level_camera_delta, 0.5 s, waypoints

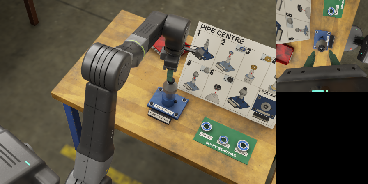R 135 1060 870, 0 100 0, -28 0 -96, 46. Base. Camera 1266, 1 81 59, 100 -1 0

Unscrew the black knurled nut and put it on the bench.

R502540500500500500496 B500500500
